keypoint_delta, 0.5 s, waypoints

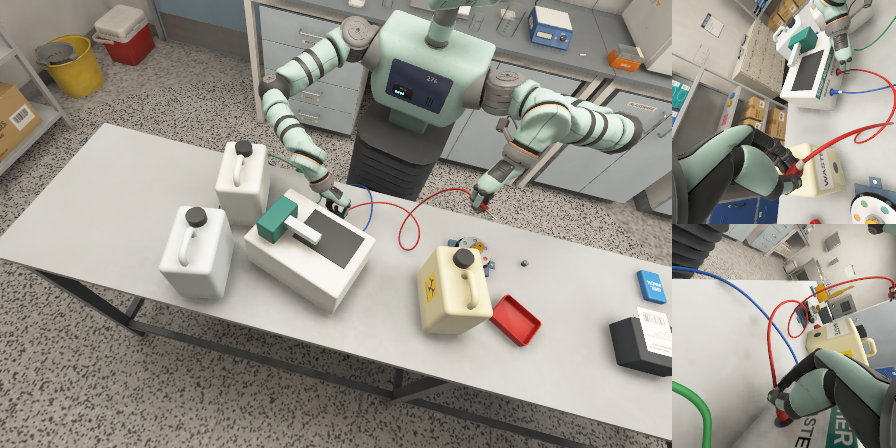R 83 798 512, -8 96 -28, 97 0 -25, 0, tips 18 35 103, 14 50 105, 6 37 53. L 383 570 426, 23 97 -9, 80 -14 58, 10, tips 13 -27 105, 21 -49 106, 6 -50 105. Base. Camera 853, 9 85 52, 99 -11 0

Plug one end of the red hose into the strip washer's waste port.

R490501490504500496505499499t501531481i507467479m500501499 L499501498492501495508498506t502486496i498510496m500505497 B500500500
